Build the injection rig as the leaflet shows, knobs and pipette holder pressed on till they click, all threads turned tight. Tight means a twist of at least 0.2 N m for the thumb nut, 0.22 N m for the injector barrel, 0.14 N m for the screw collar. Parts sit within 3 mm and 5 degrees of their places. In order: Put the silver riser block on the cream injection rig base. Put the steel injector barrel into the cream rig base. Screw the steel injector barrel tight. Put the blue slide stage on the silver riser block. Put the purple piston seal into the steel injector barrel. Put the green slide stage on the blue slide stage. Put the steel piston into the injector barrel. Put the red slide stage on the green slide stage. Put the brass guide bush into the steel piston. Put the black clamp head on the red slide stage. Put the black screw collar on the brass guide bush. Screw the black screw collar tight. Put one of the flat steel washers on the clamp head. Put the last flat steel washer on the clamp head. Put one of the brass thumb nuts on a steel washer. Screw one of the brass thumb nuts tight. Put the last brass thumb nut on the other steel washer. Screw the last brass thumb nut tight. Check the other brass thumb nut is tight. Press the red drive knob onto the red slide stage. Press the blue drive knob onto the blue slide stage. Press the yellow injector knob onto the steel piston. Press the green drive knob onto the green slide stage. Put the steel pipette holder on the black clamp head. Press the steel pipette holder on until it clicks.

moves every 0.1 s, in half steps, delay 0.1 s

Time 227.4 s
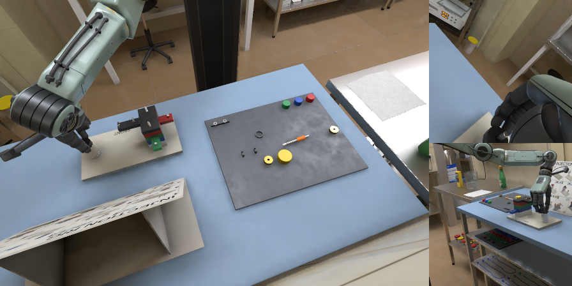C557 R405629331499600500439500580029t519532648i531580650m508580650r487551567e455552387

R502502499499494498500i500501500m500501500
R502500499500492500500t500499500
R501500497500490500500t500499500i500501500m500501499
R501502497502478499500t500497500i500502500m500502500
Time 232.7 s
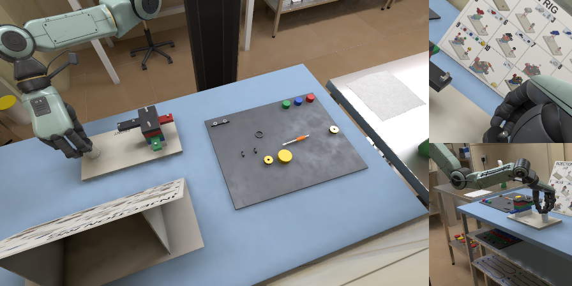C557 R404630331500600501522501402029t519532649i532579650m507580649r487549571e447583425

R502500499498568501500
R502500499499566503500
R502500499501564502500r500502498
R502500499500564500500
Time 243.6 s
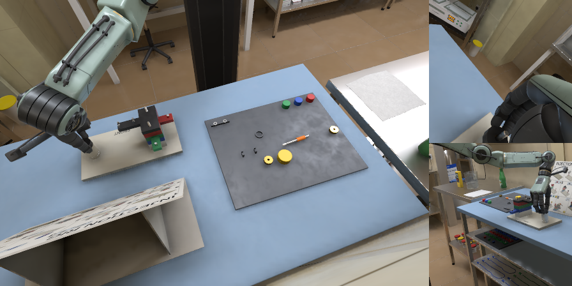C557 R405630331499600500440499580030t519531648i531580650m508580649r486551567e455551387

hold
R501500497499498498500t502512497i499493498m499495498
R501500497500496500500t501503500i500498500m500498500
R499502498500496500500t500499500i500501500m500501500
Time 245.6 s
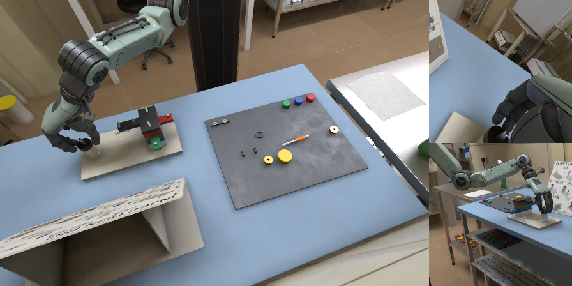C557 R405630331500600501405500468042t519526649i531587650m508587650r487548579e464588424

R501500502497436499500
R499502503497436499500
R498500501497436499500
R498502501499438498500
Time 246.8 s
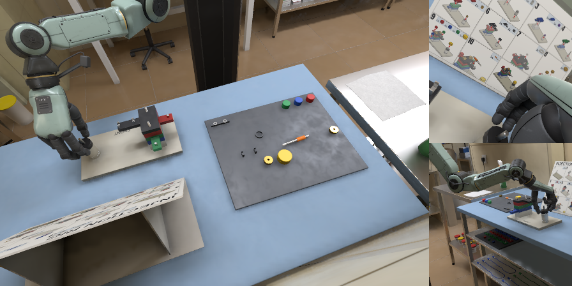C557 R404630331499600500527500404042t519526649i531587650m508587650r487548580e445581424

R498498501501440497500
R500498500501446497500
R500498500501448497500
R500498500500458500500
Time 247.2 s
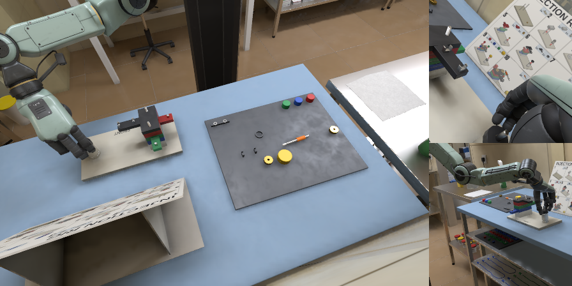C557 R404630331500600500568500426042t519526649i531587650m508587650r487548580e435569414

R500498500500480500500
hold
R500498500
R500498500500500500500
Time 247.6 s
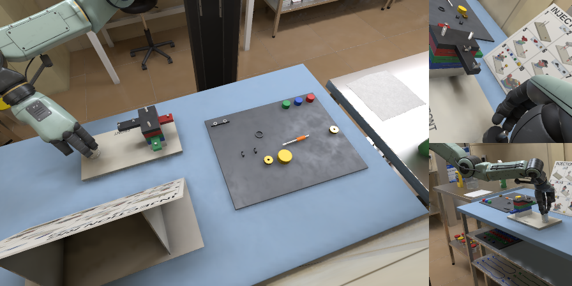C557 R404630331500600500577500437042t519526649i531587650m508587650r487548580e433566411

hold
Rt500504500i500495499m500497500
Rt500505500i500493499m500495500
R500500500t500505500m500495500
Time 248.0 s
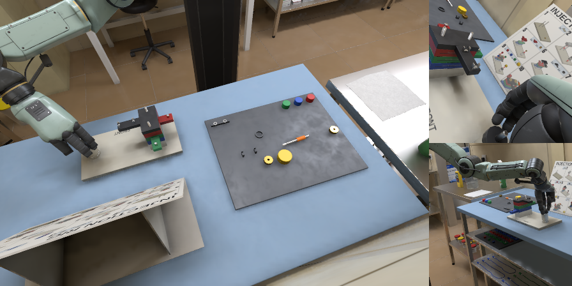C557 R404630331500600500577500437036t519528649i531583650m508584650r487548580e433566411

Rt500504500i500496500m500495500
Rt500499500i499501500m500495500
Rm500495500
Rt501504499i499498499m500499499
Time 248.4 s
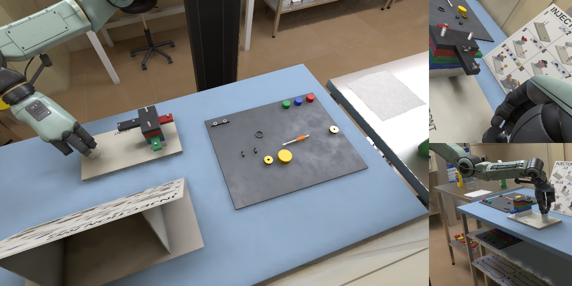C557 R404630331500600500577500437033t519529649i531582650m508580650r487548580e433565411

Rt501511498i500495499m500497498r500500497
Rt501510498r500500496
Rt501510498i500495499m499496498
R500500500500510500500t501511498i499494499m499495498r500500496
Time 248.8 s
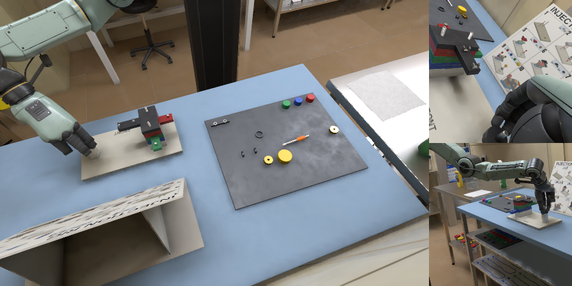C557 R404630331500600500577500437030t519531648i531581649m508580649r487548576e433565411

R501500502500532500500t501512497m500494498
R501500502500548500500t501513497i499493499r500500497
R501500502500556500500t502515496i499492498m500494498r500501497
R503502501500566500500t502516496i499491498m499493498r500501497
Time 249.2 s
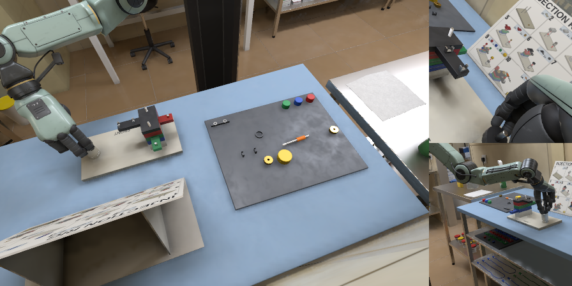C557 R404630331500600500553500415028t519532648i531580650m508579649r487549572e440576419

R503502501500572500500r500501497
R503502501500572500500m500493498r500501497
R503502501500570500500
R502502499501568502500
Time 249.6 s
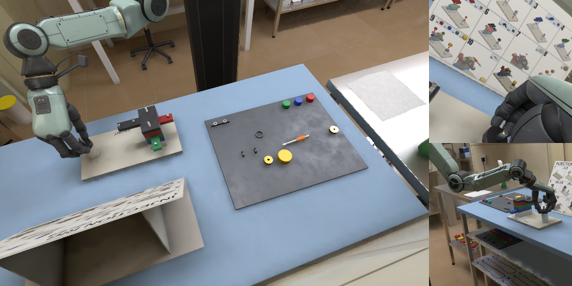C557 R404630331501600500500500400028t518532648i531580650m508579649r487550569e451587428

R504502498501566502500t503516496r500502499
R504502500501558502500
R502502499500534500500
R502502499
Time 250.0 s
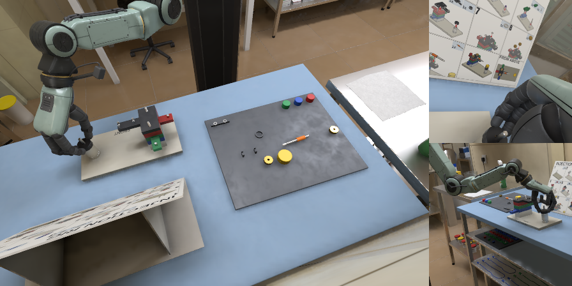C557 R404630331500600500461500408028t518532648i531580650m508579649r487552568e458590431

R502502499501502502500
hold
hold
R502502499500526500500t504520495i498489497m500492498
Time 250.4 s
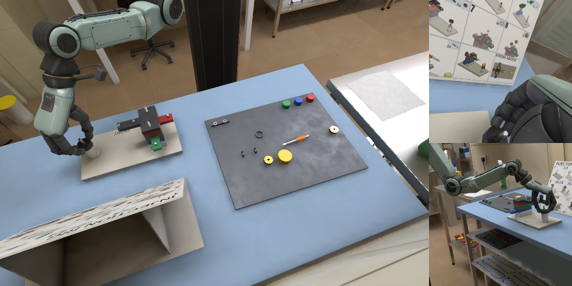C557 R404630331500600500461500408028t518532648i531580650m508579649r487552568e458590431

R502502499500552500500t505528491i497486495m499489496
R504502498502562499500t505529491i497485496m499488496
R504502498502564499500t505530490i498484495m499487495
R504502498500564500500i498483495
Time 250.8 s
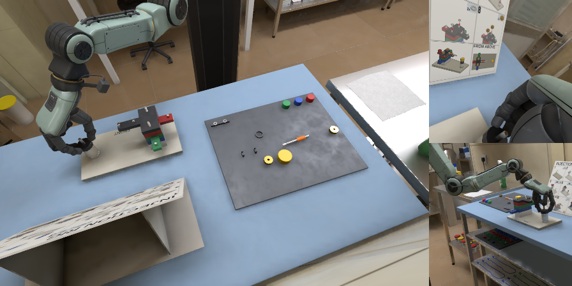C557 R404630331500600500425500434027t518533648i530580650m507578649r487552568e463591429

R504502498500566500500
R503502497502568499500
R503502497503570501500
R502502499503572501500
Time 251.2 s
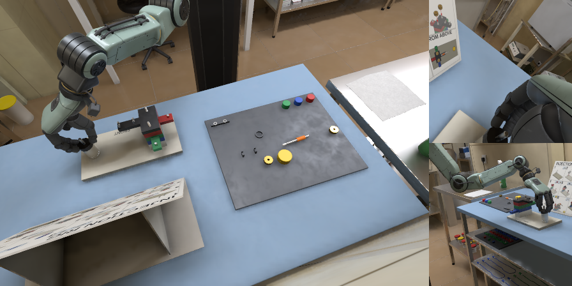C557 R405630331500600499402500479026t516533648i531579650m507579649r487552568e465587421

R502502499502574499500t509530490
R502502499502564499500
R501502502502536499500t514529490m500484494
Rt517530491
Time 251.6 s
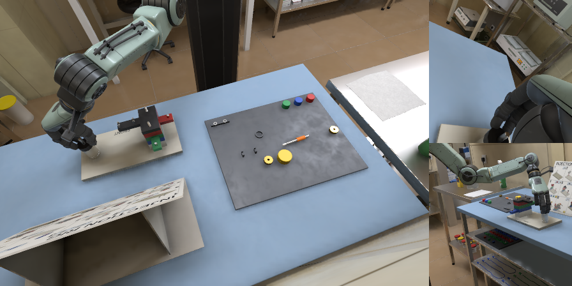C557 R404630331499600499402499521026t510534647i531577649m508580650r487552568e464580410

R503502501
Rt519530490
Rt512518496i498491498m499490497
R502502499501502497500t502503500i500498500m500498500
R502504499501500497500t500499500i500501500m500501500
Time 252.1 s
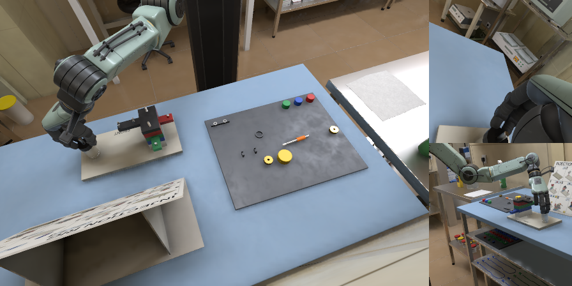C557 R405630331499600500402499521026t511533648i532578650m508580650r487552568e464579410

R503504501501498497500
Rt501500500i499501500m500501500
R502502499500496500500t501499500
R502502499500482500500t500496500i499503500m500503500
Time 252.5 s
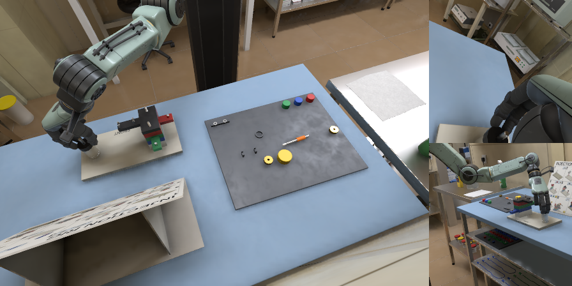C557 R405630331500600500402500519030t510532648i532580650m509582650r487552568e464580411

R500502500499454498500t505492500i499507500m500507500r500498505
R501502502499434498500t507494501i499508500r500499506
R499500503500428500500t507497501i500505500m500503500r500499506
R499498503500428500500t504500501i500501500m500499500r500499506
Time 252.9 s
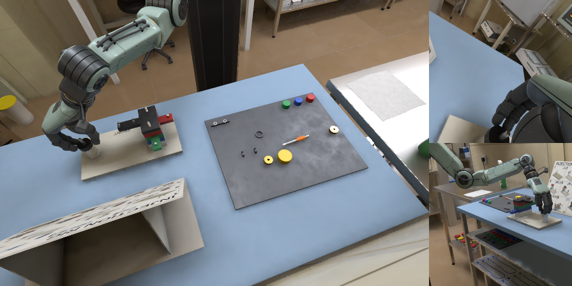C557 R405630331500600500402500481044t516525648i531588650m509589650r487551573e465587421

R498498501498438501500t502501500i500498500m500498500r500498505
R498500501498464501500t502501500r500498505
hold
hold
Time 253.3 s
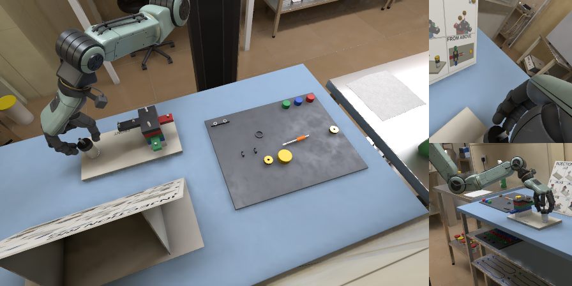C557 R405630331499600501415500447042t519526649i531586650m508587650r487548579e464590427

hold
Rt500504500i500497500m500496500
Rt500505500i500495500m500495500
Rt500505500m500495500
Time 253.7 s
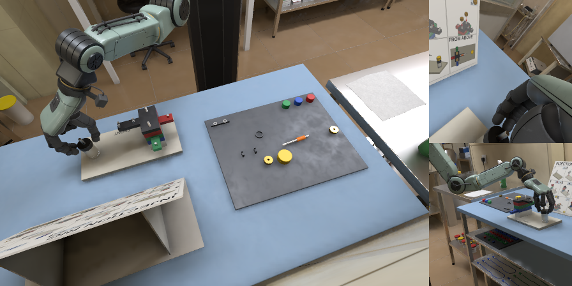C557 R405630331500600500415500448038t519528649i531585650m508585650r487548580e464590427

Rt500504500i500495500m500495500
Rt500500499i500499500m500499500
Rt501511497i499495499m499495498r500500498
Rt502523494i499490497m499490496r500500496
Rt503530491i498486496m499486495
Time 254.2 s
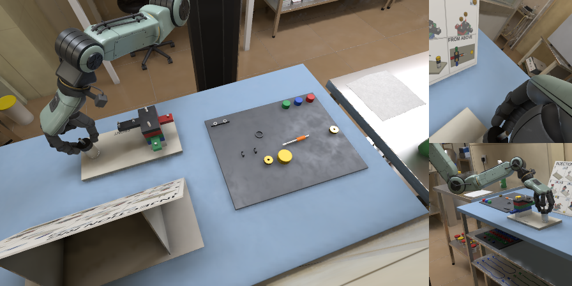C557 R405630331500600500415500448031t520531648i531581650m508581650r487548579e464590427

R500500500500518500500m500486495r500500496
R499500498500546500500t503528491i498485496m500485495r500500497
R499500498500562500500m499485494r500500497
R500502500500570500500t507528491m499484494r500501497
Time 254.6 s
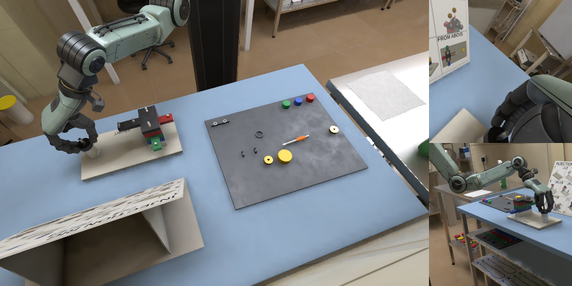C557 R405630331500600500405500468028t515533648i531579650m509582650r487548574e465587422

R501502502500574500500t510528491i498488496m499483493r500501497
R500500504503572501500t514528491r500501497
R501500502503546501500t517528492r500501497
R503500503502518499500
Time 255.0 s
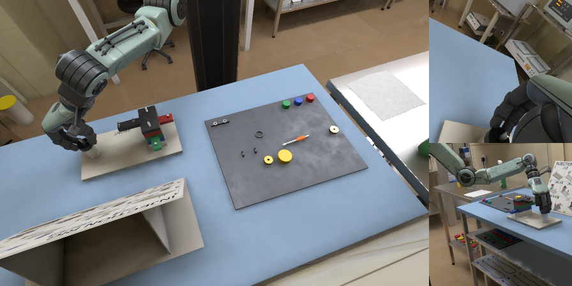C557 R404630331500600500402500519025t508535647i532577649m509580650r487550570e464580410

R504500498t520528491m499487495r500501498
hold
Rt516522494i497489497m499489496r500501499
Rt506509499i499496499m499496499r500500501
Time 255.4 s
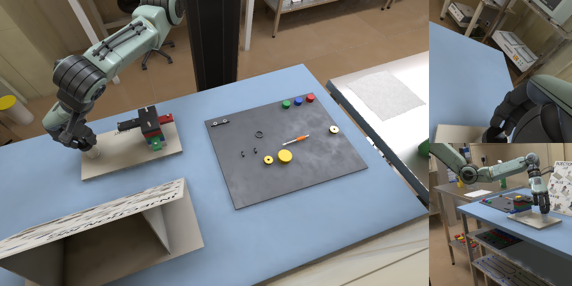C557 R405630331500600500402500522025t510535647i532578649m509579649r487551568e464579410

R501502497500500500500t499500500i500501500m500500499
R501502497500498500500t500499500m500501500r500499501
R501502497501496497500i500501500
R501502497501494497500t502499500i500501500m500501500
R502502499500490500500t502498500i500502500m500502500
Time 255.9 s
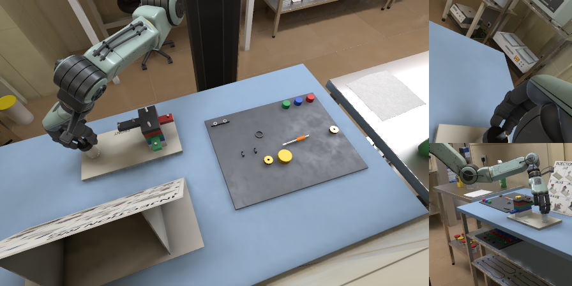C557 R405630331500600500402500519028t508533647i533580649m508581649r487550569e464580410

R502502499498466501500t504492500i499507500m500507500r500499503
R502500499500438500500t507491501i499508500m500508500r500499506
R501498502500428500500t507495501i499506500m500506500r500499507
R499498503497430499500t506499501i499501500m500501500r500499507
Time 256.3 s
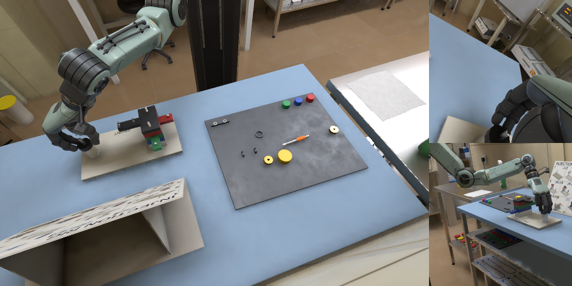C557 R405630331500600501401500486043t514525648i532588649m508588649r487549573e465587420

R496500502497432499500i499498501m500498501
R498500501498432501500r500500503
R498500501498446501500t501500500m500498500
R498500501498474501500
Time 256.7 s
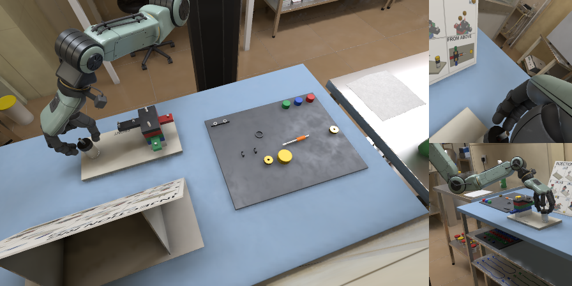C557 R405630331500600501421500439042t518526649i531587650m508587650r487548579e463591429

hold
R500500500499500498500
hold
hold
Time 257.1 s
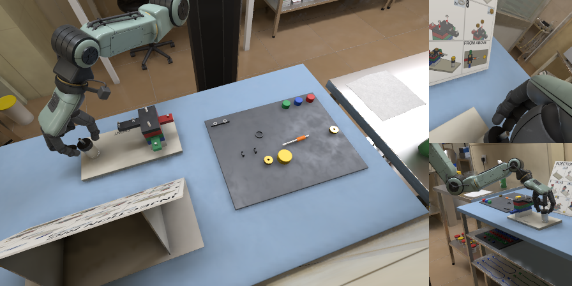C557 R405630331500600500425500434042t519525648i531586650m508587650r487549579e463591429

R500480500
R500464500
R500474500
hold
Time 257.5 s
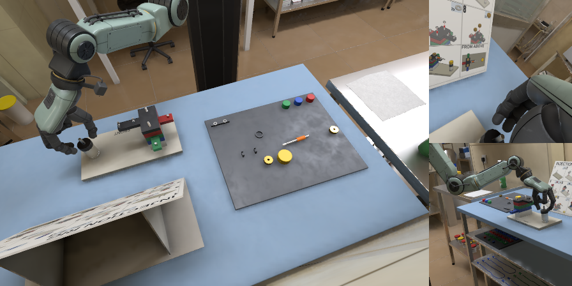C557 R405625331500600499425500434042t519525648i531586650m508587650r487549579e463590429

R500500500
hold
hold
Rt500496501i499506501m499495498
Rt500485502i496519502m498480485
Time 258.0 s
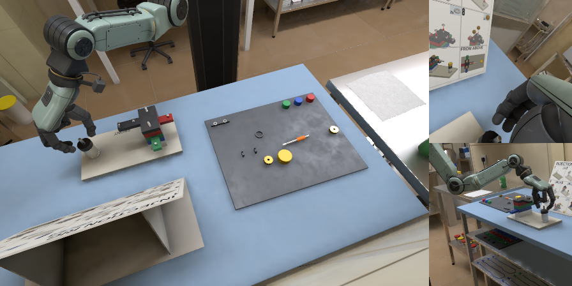C557 R405625331500600500425500434043t519525649i531588651m508586649r487549579e463590428

Rt501472501i495529500m498469464
Rt501471499i494530497m500473453
Rt501476497i493520496m501487463
Ri494510497m501497477
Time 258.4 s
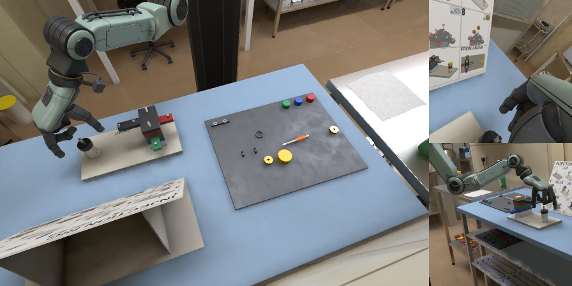C557 R405625331500600500425500434075t520493649i523622649m507552601r487549579e463590428

Ri496503499
Rm500500494
hold
R503496501500498500500t500501500i500493502
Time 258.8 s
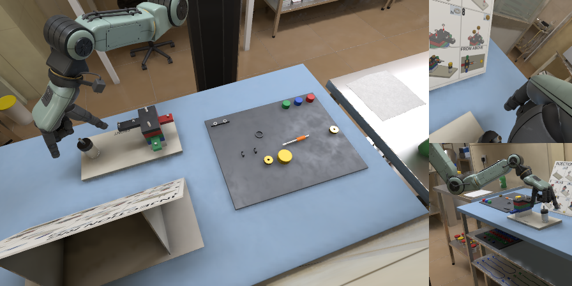C557 R405625331500600500425500434083t520487648i519626648m507552590r487549579e463590428

R508478503500492500500t500505501i500490502
R519458505500486500500t500508501i500489501
R544448512500480500500t500510501i500491500
R569452519500476500500t499510500i500491500
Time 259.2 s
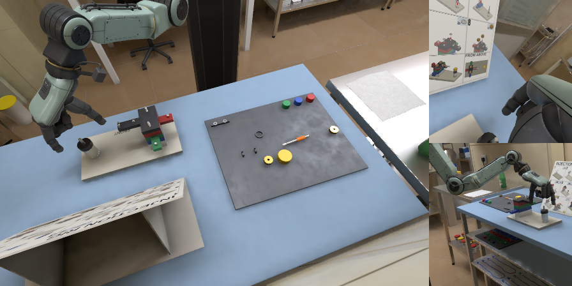C557 R410617333500600499432500427068t520495649i520612650m507552589r487549579e464591430

R586462525502472499500t499510500i500490500
R596472527502470499500t500511500i500489496
R601482529502470499500t500510499i500489490
R601490529501470497500t500510493i501491486
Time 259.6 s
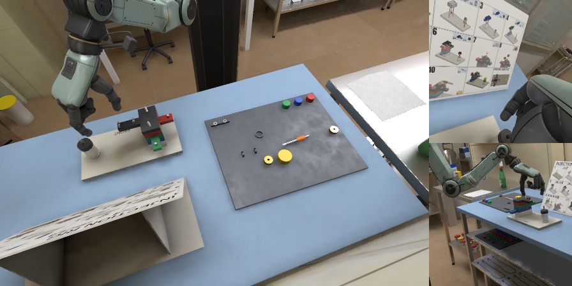C557 R430610339499600500450499414047t520509649i520597646m507552589r487549579e471595437

R603496529501470497500t501511486i502492485
R603502529501470497500t502510482i502491490
R603506529501470497500t502508486i502491495
R604510530502470499500t501508493i501490499
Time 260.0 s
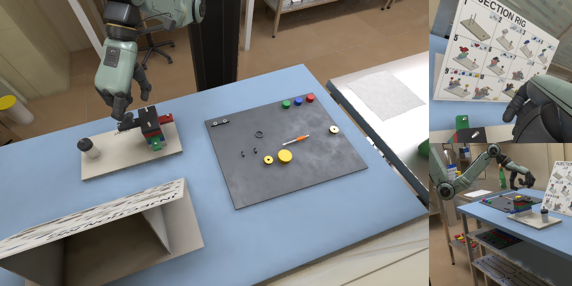C557 R453610345499600499471499404028t522522631i522586631m507552589r487549579e477599446

R601514529502470499500t501509498i501495500
R601518529501470497500t500509500i500495500
R601522529501470497500i500496500
R598526528501470497500t500501500
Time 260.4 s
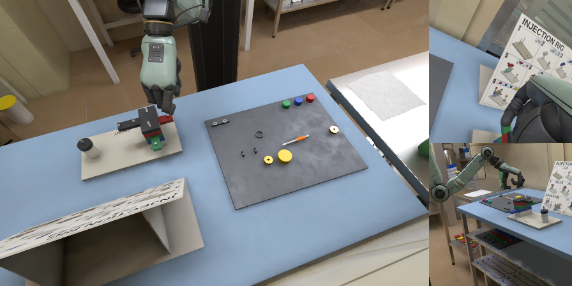C557 R476614352499600500493500400014t522532629i523579631m507552589r487549579e483601455

R598534526501470497500t500501500
R593542526501470497500t500502500
R584550524501470497500t500499499i500499499
R571556520499472498500t500502498i500496498m500500499r500500499
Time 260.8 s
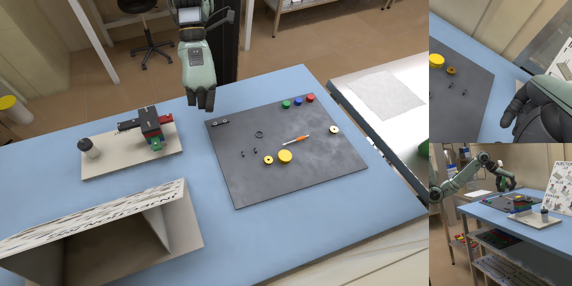C557 R496623357499600500516500401012t522534629i523577631m507552589r487549579e485602464

R549558514499478498500t500501500i500499500m500500501r500500501
R527552508501484497500t500503500i500498500m501500500r500500499
R510534504501490497500t500501501i500502501m500500501r500500501
hold
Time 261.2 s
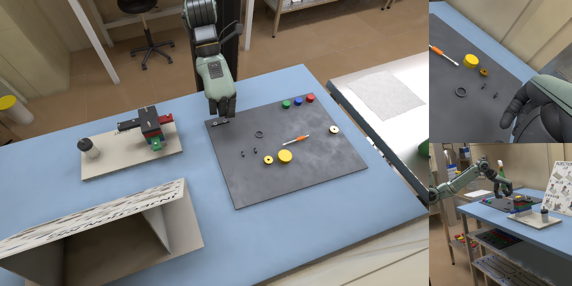C557 R503633360499600501529501404009t522536628i524575630m508552589r487549579e485602468

hold
hold
R500524500
R499548498497502499500
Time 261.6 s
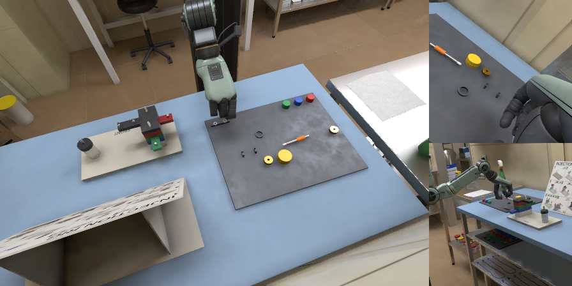C557 R503635360500600501529501404010t522536629i524577631m508552590r487549580e484602469

R499554498
R500548500
R501540502
R501530502
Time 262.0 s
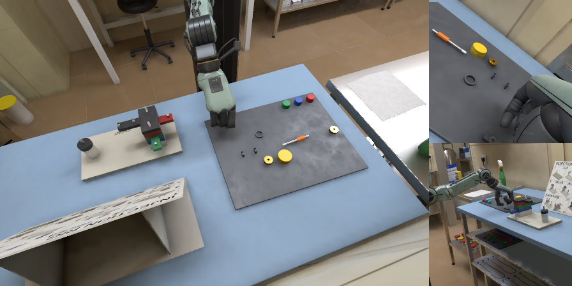C557 R503646359500600500529500404010t522536629i524577631m508552590r487549580e484602472

R500516500
hold
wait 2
Rt500503500i500496500
Rt500505500i500495500
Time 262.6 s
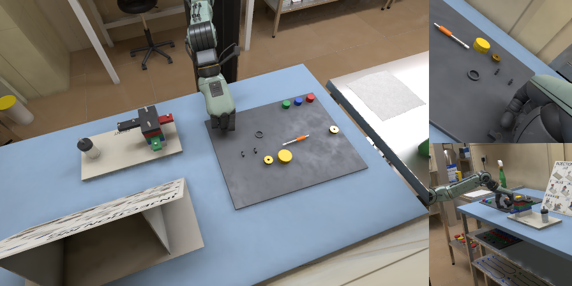C557 R503648359500600499529499404010t522536629i524577631m508552590r487549580e484602473

Ri500495500
Ri501495500
Ri501495500
Rt500501500i501495500
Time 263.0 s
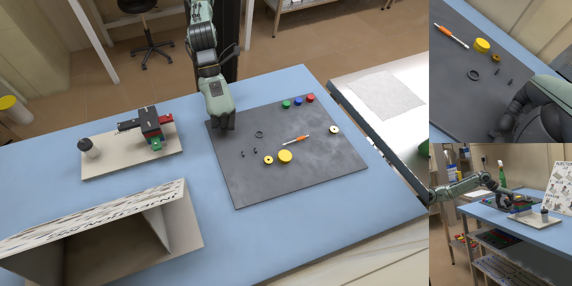C557 R503648359500600499529499404002t522541629i524571631m508552590r487549580e484602473

Rt500503500i500495500
Rt500504500i500495500
Rt500504500i500495500
R500500500t500501499i500498499
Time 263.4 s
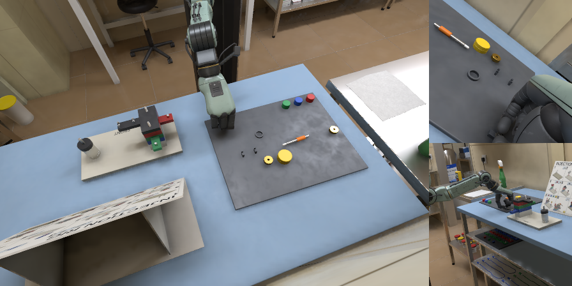C557 R503648359500600499529499404000t522542630i525566632m508552589r487549580e484602473

Rt501504497i501496497m500500497r500500497
Rm500500496r500500496
Rt500506497i501495497
Ri501495498m500500496r500500496
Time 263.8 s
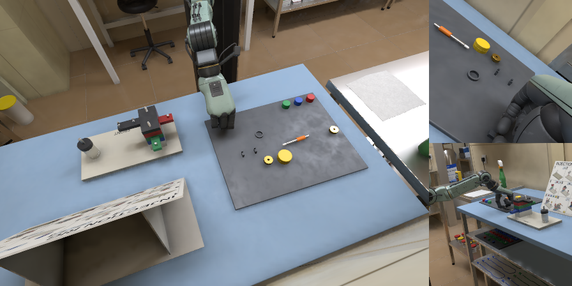C557 R503648359500600499529499404000t523542629i525566631m508552586r487549577e484602473

Rm500500496
Rr500500497
Rm500500496r500501497
R500498500
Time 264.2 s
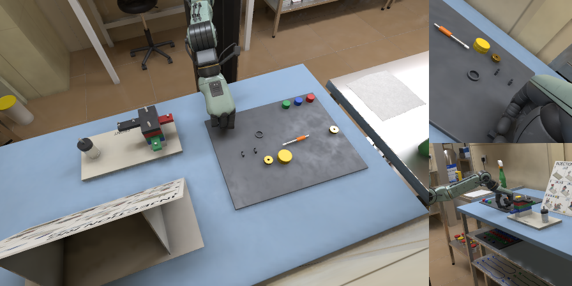C557 R503648359500600499529499404000t522542629i525566632m508552582r487549573e484602473

R500496500
R500492500t501505498m500501498r500501498
R500488500
R500490500
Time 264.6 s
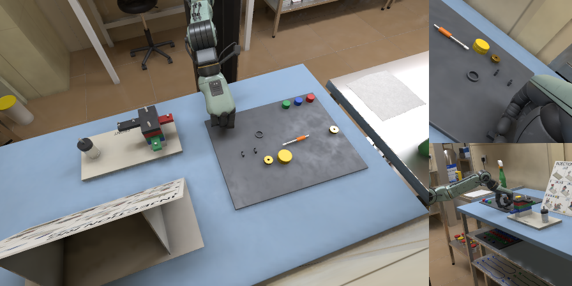C557 R503647359500600499529499404000t522542629i525566632m508553579r487550570e484602472

hold
hold
hold
R500496500
R500484500e500484500
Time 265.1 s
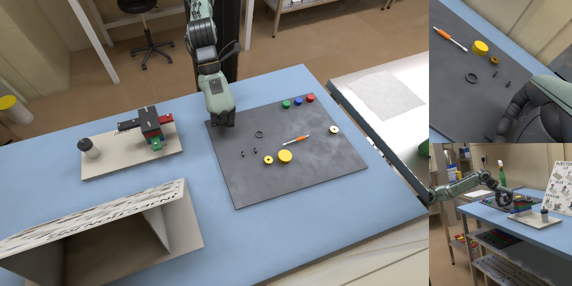C557 R503646360500600499529499404000t522542629i525566631m508553578r487550569e484602472

R500468500e500466500
R500456500e499458498
R500448500e501460497
R500452500e499460498
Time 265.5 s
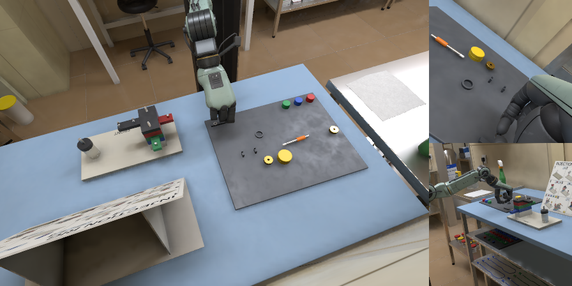C557 R503638359500600499529499404000t522542629i525566631m508553578r487550569e484594472

R500460500e500460500
R500462500e500460500
R500462500e500460500
R500466500e500460500
